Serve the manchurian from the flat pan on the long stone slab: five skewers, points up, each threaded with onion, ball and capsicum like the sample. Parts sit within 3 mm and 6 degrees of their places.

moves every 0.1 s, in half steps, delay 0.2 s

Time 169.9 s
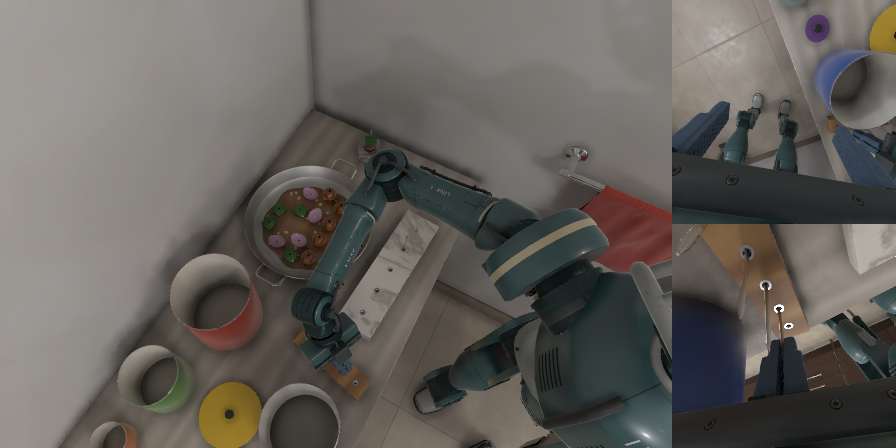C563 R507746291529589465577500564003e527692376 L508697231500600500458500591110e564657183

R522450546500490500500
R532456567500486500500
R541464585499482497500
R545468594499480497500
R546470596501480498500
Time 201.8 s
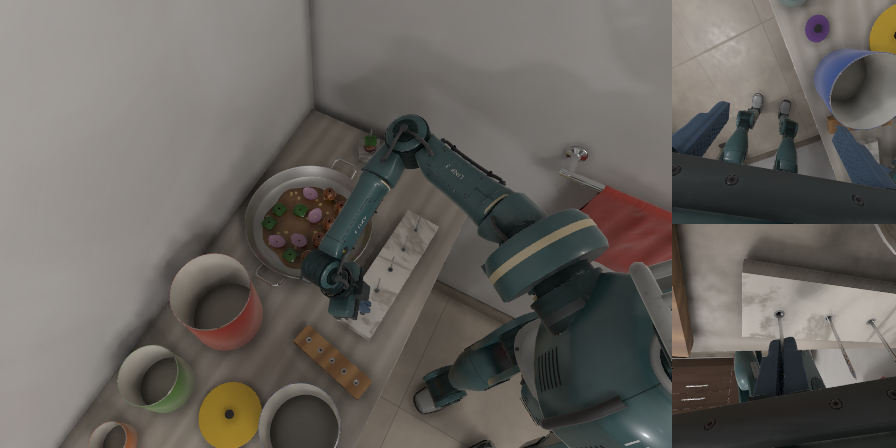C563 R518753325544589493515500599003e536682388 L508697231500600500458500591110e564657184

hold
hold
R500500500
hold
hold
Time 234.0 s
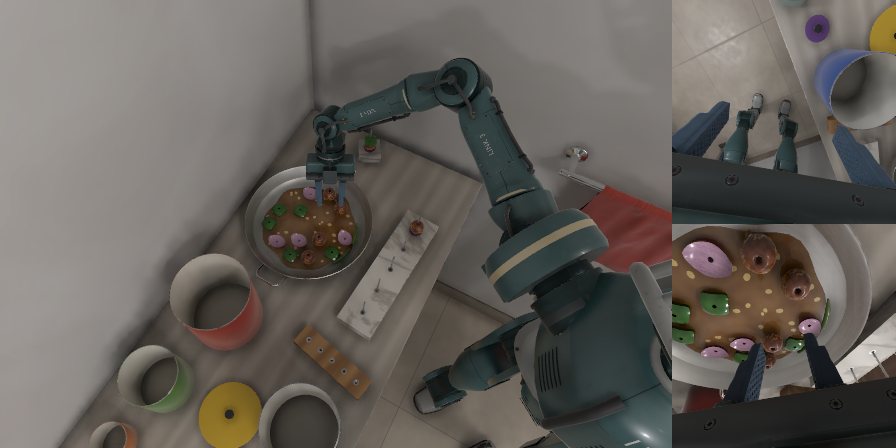C563 R491749390496590457599500490042e555657398 L508697231500600500458500591110e564657183

R442508509501538503500
R442508509499538502500
R443508508500536500500
R442508509502536501500
R444508510501536503500
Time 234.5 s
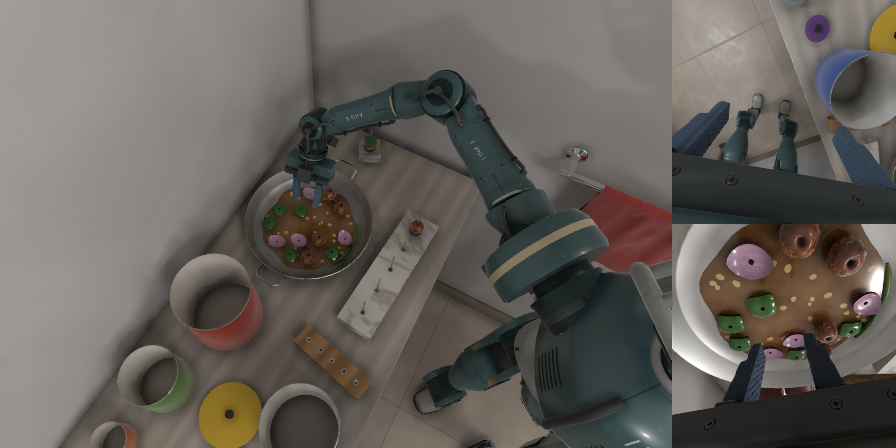C563 R477751391483590461591500459042e549664397 L508697231500600500458500591110e564657183

R449506508501534503500
R454506507500530500500
R464504505500522500500
R478502505502514501500
R490500502501508503500
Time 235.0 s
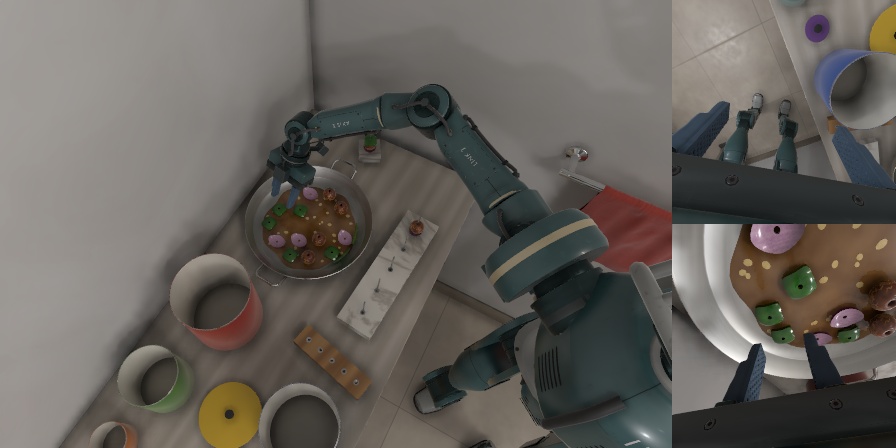C563 R463753394472591468574499432042e545671394 L508697231500600500458500591110e564657184

hold
R500500500500500500500
hold
hold
R500504500500496500500
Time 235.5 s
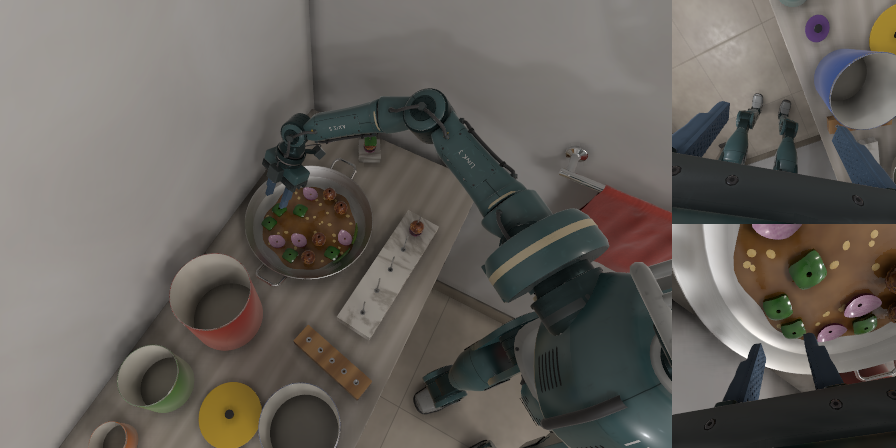C563 R462753394470590470571500430042e544671394 L508697231500600500458500591110e564657184

R500508500500492500500
R498518499501490498500
R498528499501490498500
R499536502500492500500
R502540501500494500500
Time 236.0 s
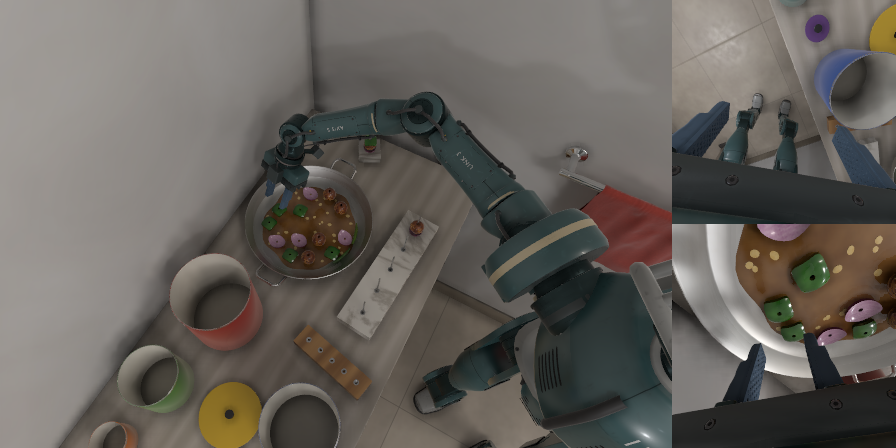C563 R461756394472591468575500434042e542674393 L508697231500600500458500591110e564657184

R500538500
R500534500
R500524500
R500514500
hold
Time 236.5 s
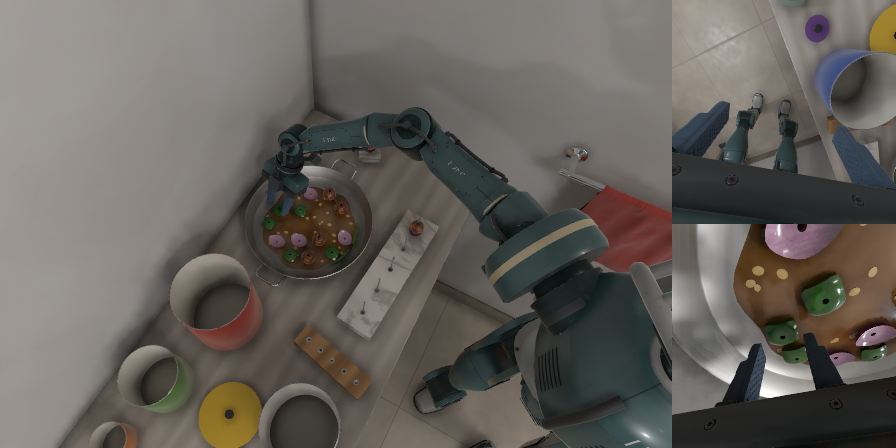C563 R461766394473591467577500437042e539681390 L508697231500600500458500591110e564657183

hold
R500500500500500500497
R500500500500500500496
hold
R500500500500500500497
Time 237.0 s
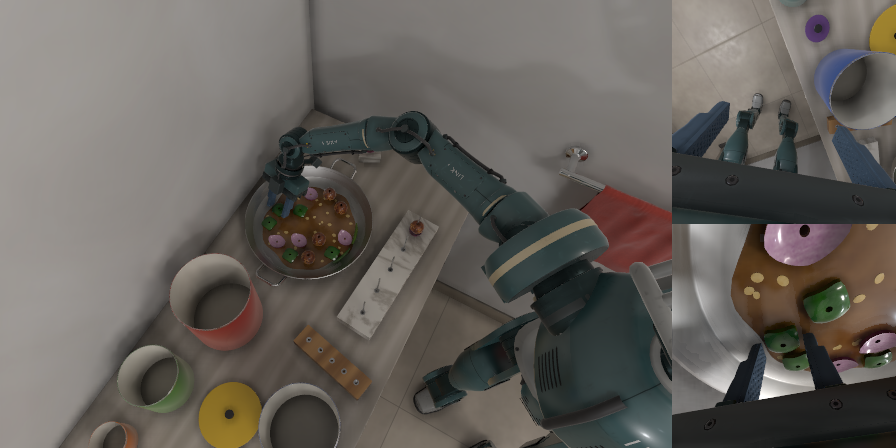C563 R461767394473591467577500436038e539681390 L508697231500600500458500591110e564657183

hold
R500500500500500500497
hold
hold
hold
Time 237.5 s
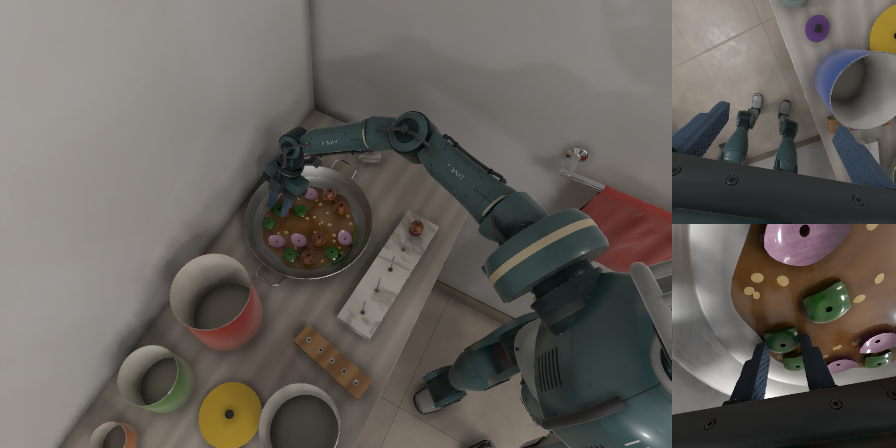C563 R461767394473591467577500436032e539681390 L508697231500600500458500591110e564657184

hold
R500490500
R500480500
R500462500
R503450499500498500500
R513448497500492500500
R525454494500486500500
R539466493500478500500
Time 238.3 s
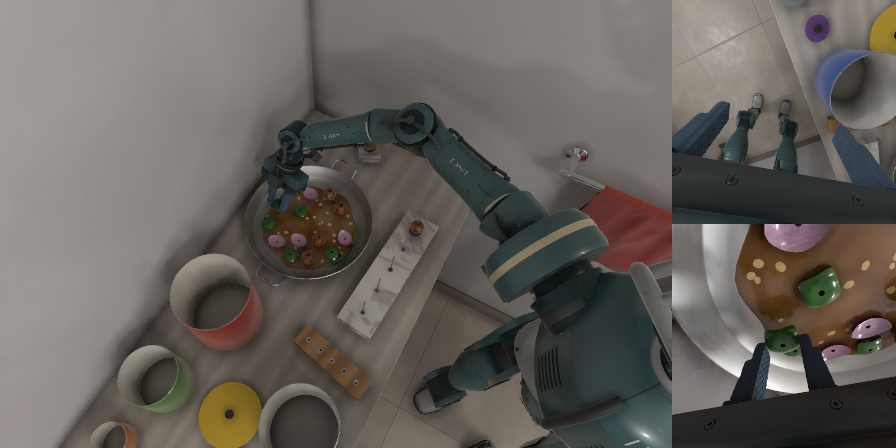C563 R462758394474591467578500437032e542674393 L508697231500600500458500591110e564657184

R551476492498470499500
R555484492499466497500
R558488491501464498500
R561488490500464500500
R563488491498464499500
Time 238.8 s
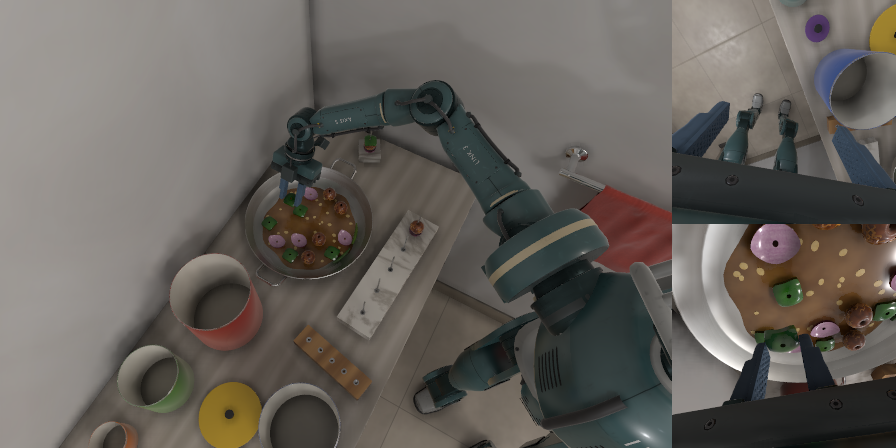C563 R474750392482591462591500459032e549664396 L508697231500600500458500591110e564657184

R562488492499464497500e525478508
R560488492499464497500
R560486492498464499500
R560488492498464499500
R560488492501464498500
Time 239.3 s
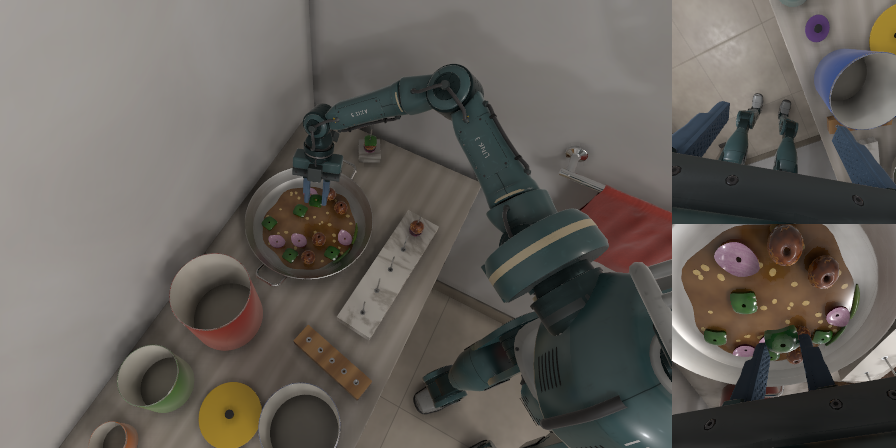C563 R490747389496591458600500491032e556656398 L508697231500600500458500591110e564657184

R560488492501464498500
R562488492499464497500
R560486492498464499500
R559486493500464500500
R561488494500464500500
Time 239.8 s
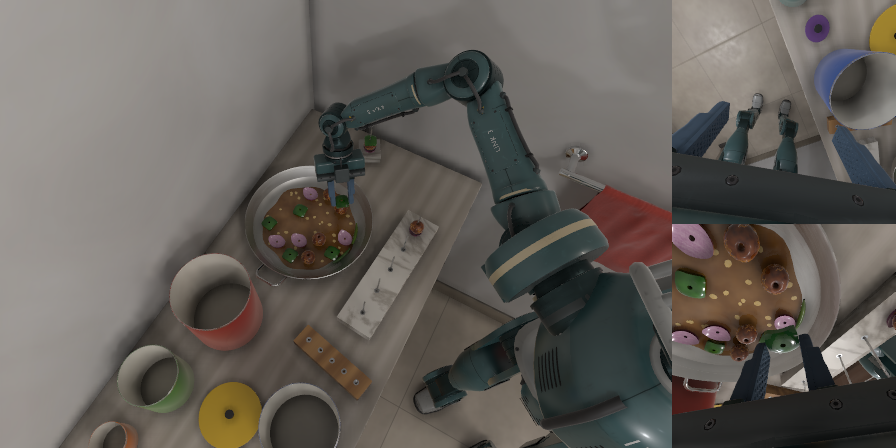C563 R506744387511591459597500525032e562649399 L508697231500600500458500591110e564657184

R562488492499464497500
R559488493499464497500
R559488493500464500500
R559486493500464500500
R559486493499464497500
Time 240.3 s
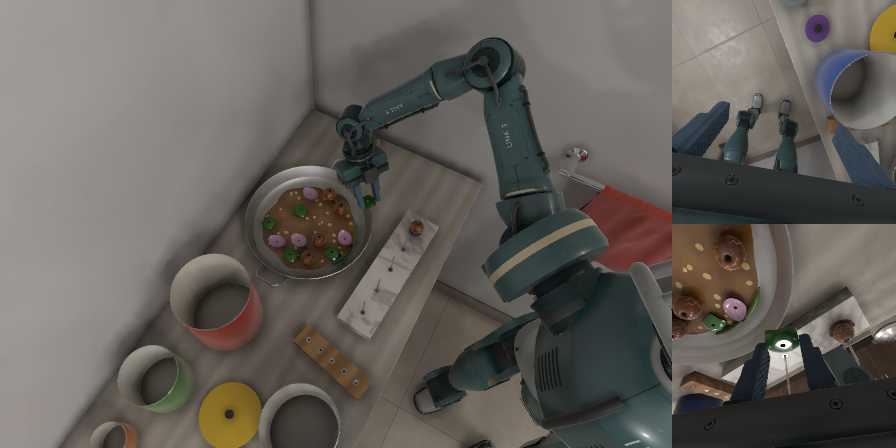C563 R523740386523591465583500556032e569642398 L508697231500600500458500591110e564657184

R558488495499464497500
R554488495498466499500
R547490494500470500500
R536492495500480500500
R523496498500488500500
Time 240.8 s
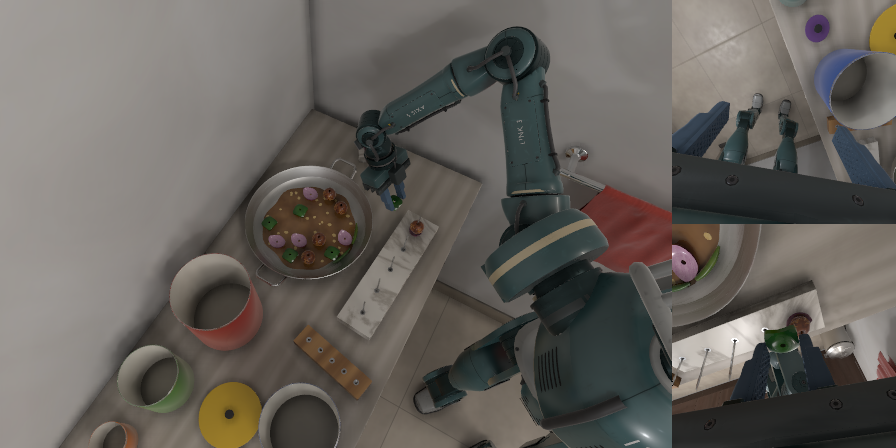C563 R538737384533591475560500580032e576635396 L508697231500600500458500591110e564657184

R509498500500494500500
hold
hold
hold
R506500496
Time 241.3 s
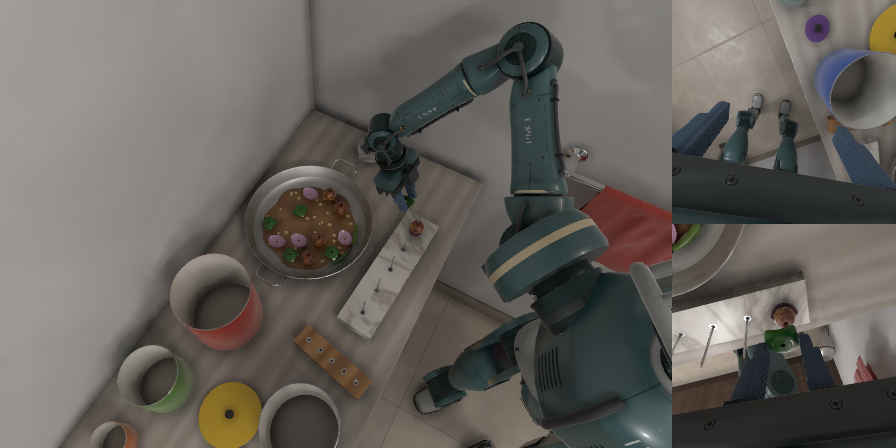C563 R542736384535591478553500585032e578634395 L508697231500600500458500591110e564657184

R512500493
R522500486
R531502482499500497500
R534504481
R531508482
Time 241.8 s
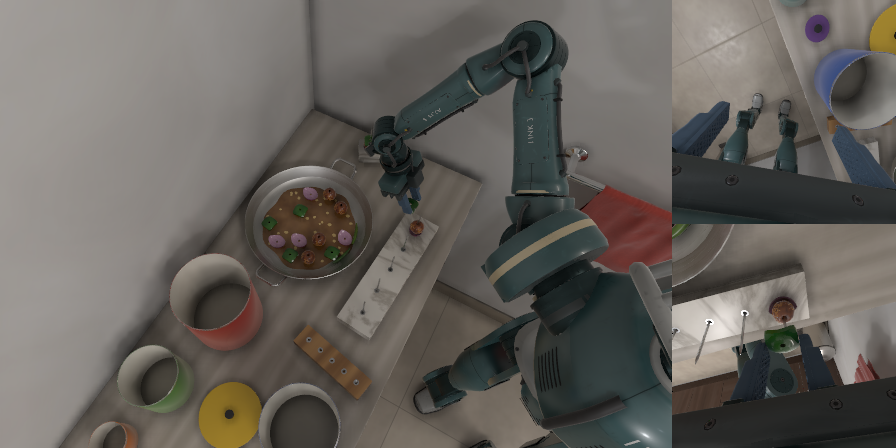C563 R548737381536590478553500585032e580632394 L508697231500600500458500591110e564657184

R522512486
R511518492
R504526497
R502532501
R502540501
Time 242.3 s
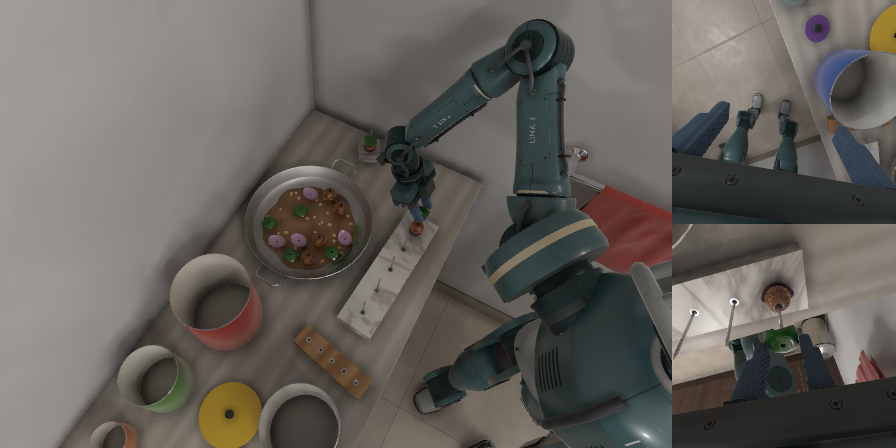C563 R552742378536590477553500585032e579632394 L508697231500600500458500591110e564657184

R500546500
R500544500
R502538501
R502524501
R500512500
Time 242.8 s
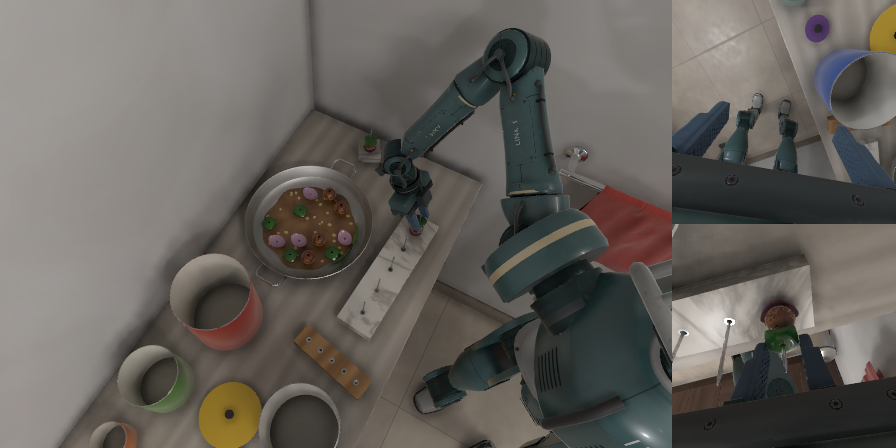C563 R552752378536590477554500584032e573639397 L508697231500600500458500591110e564657184

R498504499
R500502500
hold
hold
hold
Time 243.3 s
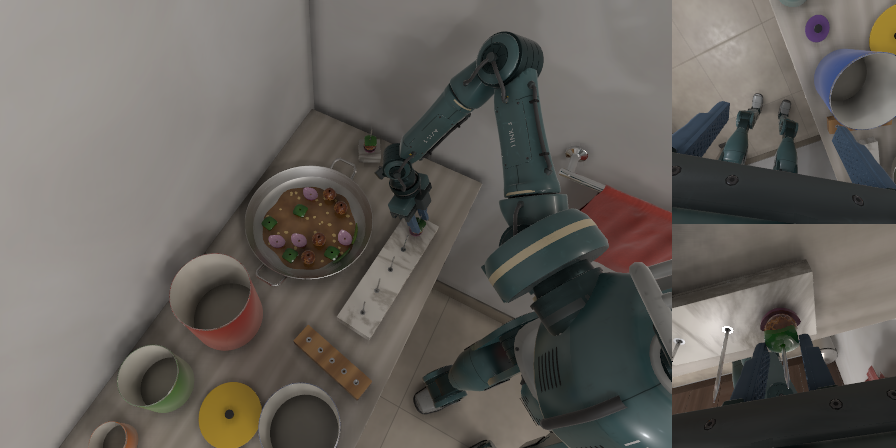C563 R552754378536590477554500584032e572640397 L508697231500600500458500591110e564657184

R500500500500500500506
hold
hold
hold
R497496501
R491490505
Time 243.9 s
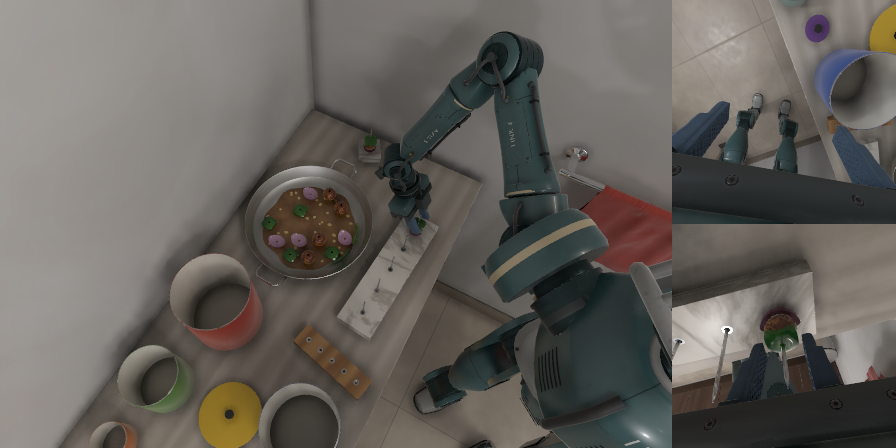C563 R552754378536590477554500584038e572640397 L508697231500600500458500591110e564657184

R479482512
R468470520
R460464523500502500515
R458464522500506500500
R461472516500512500500
